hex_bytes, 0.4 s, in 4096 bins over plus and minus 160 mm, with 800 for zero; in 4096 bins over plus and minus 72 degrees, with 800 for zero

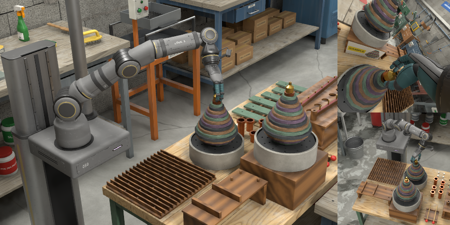R 145 832 1679, 0 100 0, 13 0 -99, 36, tips 11 14 104, 20 62 105, 5 63 105. Base. Camera 1089, -2 47 88, 100 4 0

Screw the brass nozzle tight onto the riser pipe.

7FD7FE78980D80078E67B80C7BC8048018638018018587F9800800800
